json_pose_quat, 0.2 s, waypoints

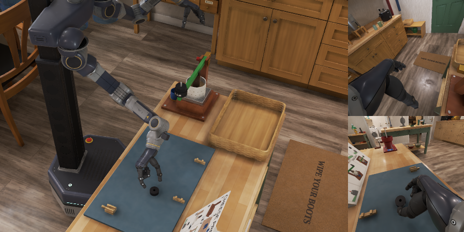R 474 -538 60, 41 -50 -77, -77 -63 0, 36, tips 15 11 124, 15 82 125, 6 44 74, -10 40 66, -21 39 60. L 524 348 292, 18 -27 -95, -82 -57 1, 96, tips 15 12 123, 21 -106 124, 4 -106 125, -13 -107 122, -28 -104 102. Base. Camera 695 -1633 1450, -9 73 -68, 99 15 3
{"right": {"position": [0.474, -0.538, 0.060], "rotation": [0.146, 0.850, -0.402, 0.308], "gripper": 0.036, "thumb": [0.015, 0.011, 0.124], "index": [0.015, 0.082, 0.125], "middle": [0.006, 0.044, 0.074], "ring": [-0.010, 0.040, 0.066], "little": [-0.021, 0.039, 0.060]}, "left": {"position": [0.524, 0.348, 0.292], "rotation": [0.081, 0.874, -0.458, 0.143], "gripper": 0.096, "thumb": [0.015, 0.012, 0.123], "index": [0.021, -0.106, 0.124], "middle": [0.004, -0.106, 0.125], "ring": [-0.013, -0.107, 0.122], "little": [-0.028, -0.104, 0.102]}, "base": [0.000, 0.000, 0.000]}

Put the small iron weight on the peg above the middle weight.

{"right": {"position": [0.481, -0.544, 0.043], "rotation": [0.148, 0.848, -0.406, 0.307], "gripper": 0.037, "index": [0.015, 0.083, 0.125], "ring": [-0.010, 0.040, 0.067], "little": [-0.020, 0.039, 0.059]}}
